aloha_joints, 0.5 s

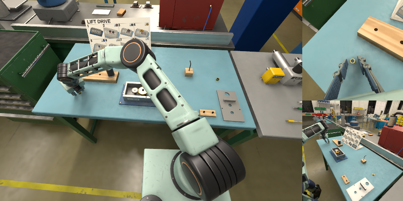R joints -27 77 58 69 -89 47 -127, 471 606 33, 32 34 -89, 73 -68 0, 38. Torso joints 430. Base. Camera -10 137 693, 54 2 -84, 3 -100 0
[-0.469, 1.345, 1.014, 1.206, -1.545, 0.821, -2.216, 0.28, 0.430, 0.000, 0.000, 0.000]

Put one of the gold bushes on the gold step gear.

[-0.470, 1.351, 0.995, 1.218, -1.574, 0.792, -2.182, 0.07, 0.430, 0.000, 0.000, 0.000]
